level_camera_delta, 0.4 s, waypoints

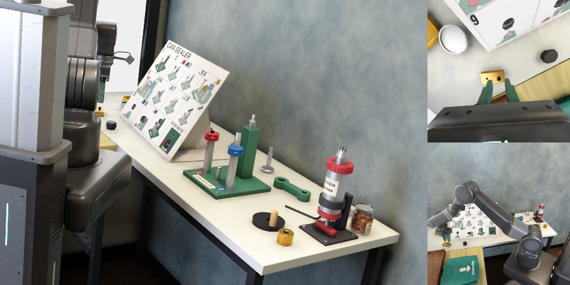R -304 579 1980, 0 100 0, 13 0 -99, 26. Base. Camera 642, 5 33 94, 99 -14 0

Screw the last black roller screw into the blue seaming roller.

R499525500 B500501500
